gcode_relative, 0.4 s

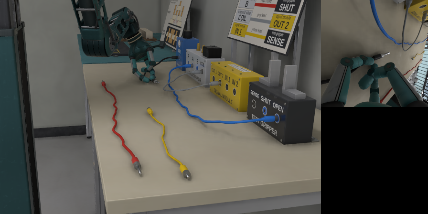R 338 283 838, 22 -62 -75, -50 -73 46, 16, tips 0 -11 144, -19 -11 99, -14 8 153. Base. Camera 65 -1067 1145, 21 93 -29, 98 -22 1

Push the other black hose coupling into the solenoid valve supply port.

G91 G1 X-0.3 Y-0.1 Z0.4 A0.0 B0.0 C0.0 S20.9
M100 (middle) 1.8 -0.7 -0.6
